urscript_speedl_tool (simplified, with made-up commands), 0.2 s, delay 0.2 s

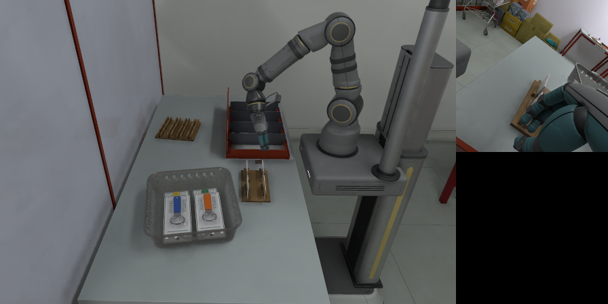R 130 651 1017, 19 98 -3, -8 -1 -100, 14, tips 12 26 104, 20 53 105, 6 52 105. Base. Camera 731, 0 55 83, 100 0 0

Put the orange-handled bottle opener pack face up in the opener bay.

speedl(in_tool([0.002, 0.004, 0.000, 0.00, 0.00, 0.00]), a=5)
rq_move(210)
set_thumb([0.000, 0.000, 0.000])
set_index([0.000, 0.000, 0.000])
set_middle([0.000, 0.000, 0.000])
set_base([-0.036, 0.298, 0.00])
